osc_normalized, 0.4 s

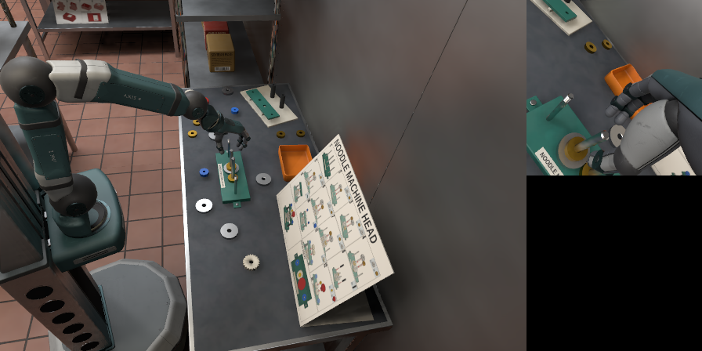R 525 13 118, 0 0 -100, 100 0 0, 45, tips 15 17 125, 24 77 125, 6 77 125. Base. Camera 193 -738 883, 36 58 -73, 89 -46 7

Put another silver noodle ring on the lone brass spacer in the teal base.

[-0.116, -0.247, 0.212, -0.002, -0.007, -0.145, -0.35, 0.000, -0.022, 0.000, 0.000, 0.022, 0.000, 0.000, 0.025, 0.000, 0.000, 0.000, 0.000]
